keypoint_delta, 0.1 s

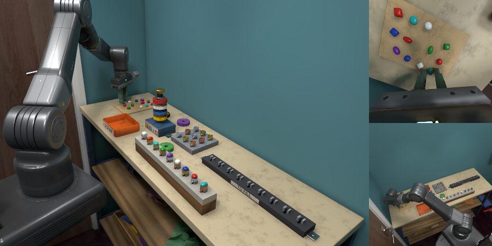R -288 514 1310, 0 100 -1, -41 -1 -91, 21. Base. Camera 541, 1 43 90, 100 -3 0

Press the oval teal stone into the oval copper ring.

R500504500500499500500499500 B500500500
